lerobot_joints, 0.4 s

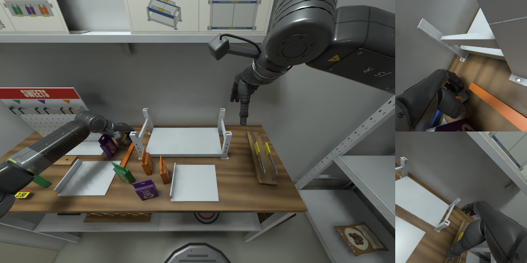R joints 122 40 -82 113 -97 94 -107, 455 -117 310, 0 0 -100, 100 0 0, 96, tips 15 -12 123, 21 106 124, 4 106 125, -13 107 122, -28 104 102. L joints 66 56 -61 82 68 -58 -6, 595 367 18, 1 18 -98, -90 44 7, 43, tips 15 -18 125, 21 -77 125, 4 -76 126, -13 -75 122, -28 -78 110. Torso joints 230. Base. Head 0 37. Camera 129 1 523, 73 0 -68, 0 -100 0
{"right_j1.pos": 122.2, "right_j2.pos": 39.5, "right_j3.pos": -82.3, "right_j4.pos": 113.4, "right_j5.pos": -97.0, "right_j6.pos": 94.1, "right_j7.pos": -106.9, "right_grip.pos": 100, "right_thumb_x.pos": 14.9, "right_thumb_y.pos": -12.0, "right_thumb_z.pos": 123.1, "right_index_x.pos": 21.1, "right_index_y.pos": 105.6, "right_index_z.pos": 124.2, "right_middle_x.pos": 3.9, "right_middle_y.pos": 106.3, "right_middle_z.pos": 125.3, "right_ring_x.pos": -12.5, "right_ring_y.pos": 106.7, "right_ring_z.pos": 121.6, "right_little_x.pos": -28.2, "right_little_y.pos": 104.4, "right_little_z.pos": 102.2, "left_j1.pos": 66.5, "left_j2.pos": 55.7, "left_j3.pos": -60.9, "left_j4.pos": 81.6, "left_j5.pos": 67.5, "left_j6.pos": -58.2, "left_j7.pos": -6.3, "left_grip.pos": 45, "left_thumb_x.pos": 15.0, "left_thumb_y.pos": -18.2, "left_thumb_z.pos": 124.5, "left_index_x.pos": 20.6, "left_index_y.pos": -77.4, "left_index_z.pos": 124.9, "left_middle_x.pos": 3.6, "left_middle_y.pos": -75.9, "left_middle_z.pos": 125.5, "left_ring_x.pos": -12.6, "left_ring_y.pos": -75.3, "left_ring_z.pos": 122.1, "left_little_x.pos": -27.7, "left_little_y.pos": -77.7, "left_little_z.pos": 109.8, "t1.pos": 230.4, "forward.pos": 0.0, "left.pos": 0.0, "turn_left.pos": 0.0, "pan.pos": 0.0, "tilt.pos": 37.2}

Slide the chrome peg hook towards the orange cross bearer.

{"right_j1.pos": 122.2, "right_j2.pos": 39.5, "right_j3.pos": -82.3, "right_j4.pos": 113.3, "right_j5.pos": -97.0, "right_j6.pos": 94.1, "right_j7.pos": -106.9, "right_grip.pos": 100, "right_thumb_x.pos": 14.9, "right_thumb_y.pos": -12.0, "right_thumb_z.pos": 123.1, "right_index_x.pos": 21.1, "right_index_y.pos": 105.6, "right_index_z.pos": 124.3, "right_middle_x.pos": 3.9, "right_middle_y.pos": 106.3, "right_middle_z.pos": 125.3, "right_ring_x.pos": -12.6, "right_ring_y.pos": 106.7, "right_ring_z.pos": 121.6, "right_little_x.pos": -28.2, "right_little_y.pos": 104.3, "right_little_z.pos": 102.2, "left_j1.pos": 67.0, "left_j2.pos": 55.9, "left_j3.pos": -60.7, "left_j4.pos": 82.0, "left_j5.pos": 67.7, "left_j6.pos": -59.1, "left_j7.pos": -6.2, "left_grip.pos": 49, "left_thumb_x.pos": 15.1, "left_thumb_y.pos": -17.3, "left_thumb_z.pos": 124.5, "left_index_x.pos": 21.2, "left_index_y.pos": -81.1, "left_index_z.pos": 125.9, "left_middle_x.pos": 3.7, "left_middle_y.pos": -76.6, "left_middle_z.pos": 125.5, "left_ring_x.pos": -12.6, "left_ring_y.pos": -76.5, "left_ring_z.pos": 122.0, "left_little_x.pos": -27.7, "left_little_y.pos": -78.7, "left_little_z.pos": 109.7, "t1.pos": 230.3, "forward.pos": 0.0, "left.pos": -0.1, "turn_left.pos": 0.0, "pan.pos": 0.0, "tilt.pos": 37.2}
